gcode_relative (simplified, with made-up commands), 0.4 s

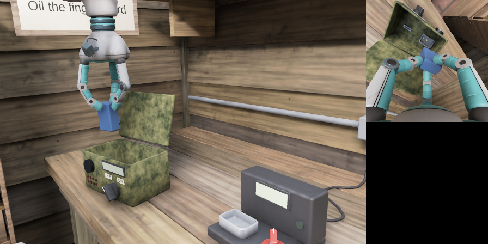R 405 423 1084, 1 5 -100, -32 95 5, 28, tips 0 -22 178, 22 13 178, -20 12 178. Camera 111 -331 1208, 56 80 -23, 82 -58 -4

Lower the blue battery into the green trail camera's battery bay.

G91 G1 X-0.3 Y-1.8 Z-20.7 A0.6 B0.1 C-1.5 S13.3
M100 (index) -0.9 0.2 -1.0
